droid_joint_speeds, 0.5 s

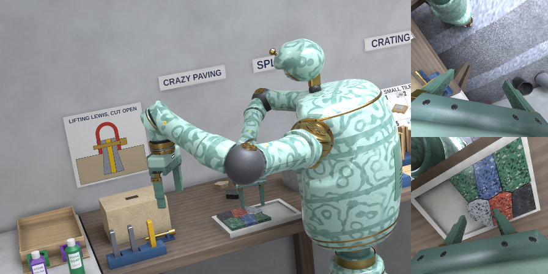R joints 102 34 -117 126 -127 81 -45, 363 -131 855, 1 -1 -100, 90 44 0, 61. L joints 131 76 -101 106 154 -136 82, 416 422 1108, 0 0 -100, 0 100 0, 110. Torso joints 297. Base. Camera -194 1691 1608, 35 -90 -25, -94 -32 -14

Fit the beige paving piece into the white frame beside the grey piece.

[0.13, 0.46, 0.09, -0.21, 0.22, 0.11, 0.12, 0.31, 0.00, 0.00, 0.00, 0.00, 0.00, 0.00, 0.00, 0.00, 0.000, 0.000, 0.000, 0.000]
